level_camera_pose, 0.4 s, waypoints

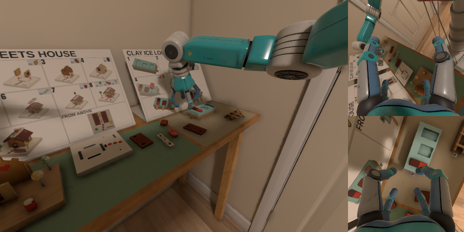R 50 188 537, 20 92 34, 29 28 -92, 56, tips 0 -35 123, 35 0 123, 0 35 123, -37 0 123. L -258 -1 99, 80 54 27, 30 4 -95, 126, tips 0 73 123, 73 0 123, 0 -73 123, -73 0 123. Base. Camera 264, 0 43 90, 100 0 0
R512547384520592534529528408056t500500500i500500500m500500500r500500500 L435500275580554527530504405126t500500500i500500500m500500500r500500500 B500500500

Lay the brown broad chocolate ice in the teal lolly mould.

R494553377510590544556531424052t500501500i498500500m500498500r504500500
